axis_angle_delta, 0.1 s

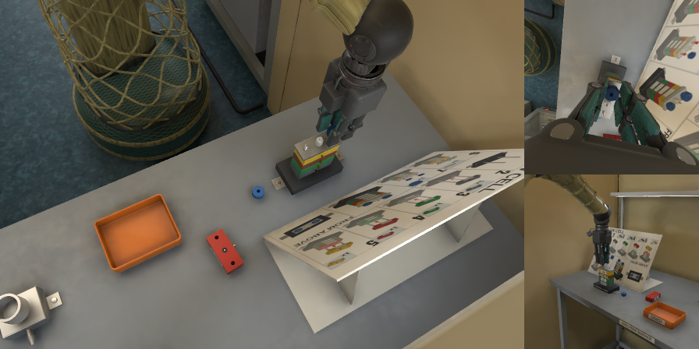R 913 6 144, 0 0 -100, 98 -18 0, 21. Camera 1110 -380 760, -30 32 -90, 63 77 7

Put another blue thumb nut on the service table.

position: 0.0 0.0 0.6; rotation: -0.15 -0.99 0.04 0.1; gripper: 1.2
